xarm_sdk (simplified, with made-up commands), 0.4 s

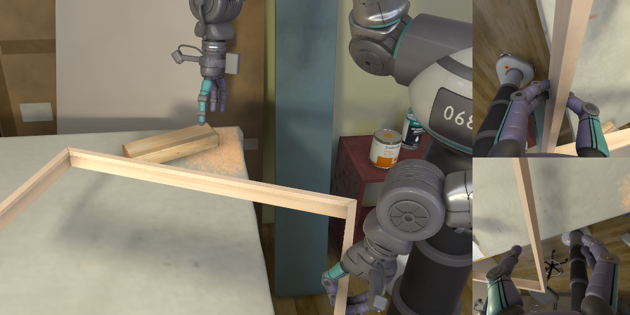R 254 -352 259, 22 11 -97, -87 -43 -25, 70, tips 0 -41 96, 8 40 97, -8 40 96. L 370 -22 172, 13 -22 -97, 42 -87 25, 3, tips 0 10 95, 8 -5 96, -8 -5 96. Camera 726 118 630, -62 -54 -57, -66 75 0
right.set_servo_cartesian([253.6, -351.9, 258.9, -165.8, -0.2, -63.9])
right.set_gripper_position(715)
right.move_thumb(0.0, -41.2, 96.2)
right.move_index(7.6, 40.1, 96.6)
right.move_middle(-7.6, 40.2, 96.5)
left.set_servo_cartesian([370.0, -22.5, 171.6, 165.3, -1.4, 26.2])
left.set_gripper_position(32)
left.move_thumb(0.0, 9.6, 94.6)
left.move_index(7.6, -4.8, 96.0)
left.move_middle(-7.6, -4.9, 96.1)

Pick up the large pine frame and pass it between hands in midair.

finish()
